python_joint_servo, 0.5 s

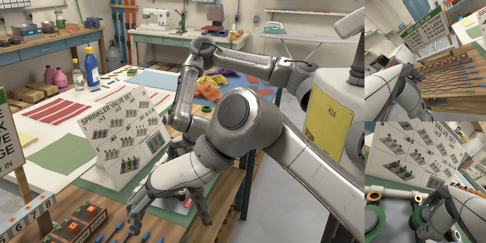R joints 90 50 -102 111 -115 90 -37, 539 -214 902, 0 1 -100, 51 -86 -1, 50, tips 13 18 134, 26 84 135, 7 85 135, -11 45 62. L joints 56 86 -32 133 76 -84 61, 561 335 1178, 0 0 -100, -100 0 0, 104, tips 9 10 133, 25 -112 135, 7 -113 135, -11 -113 131. Torso joints 730. Base. Camera 560 716 1567, -4 -89 -46, -100 4 1
right.servo_j([1.578, 0.875, -1.788, 1.936, -2.005, 1.569, -0.646])
right.gripper.move(0.050)
right.move_thumb(0.013, 0.018, 0.134)
right.move_index(0.026, 0.084, 0.135)
right.move_middle(0.007, 0.085, 0.135)
right.move_ring(-0.011, 0.045, 0.062)
left.servo_j([0.986, 1.508, -0.554, 2.319, 1.322, -1.468, 1.070])
left.gripper.move(0.104)
left.move_thumb(0.009, 0.010, 0.133)
left.move_index(0.025, -0.112, 0.135)
left.move_middle(0.007, -0.113, 0.135)
left.move_ring(-0.011, -0.113, 0.131)
torso.move(0.730)
base.move(0.000, 0.000, 0.000)

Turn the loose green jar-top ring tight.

right.servo_j([1.497, 0.775, -1.731, 1.529, -1.489, 1.755, -0.017])
right.gripper.move(0.035)
right.move_thumb(0.016, 0.050, 0.126)
right.move_index(0.024, 0.068, 0.132)
right.move_middle(0.006, 0.068, 0.131)
right.move_ring(-0.011, 0.047, 0.060)
left.servo_j([0.981, 1.512, -0.552, 2.324, 1.322, -1.464, 1.072])
torso.move(0.731)
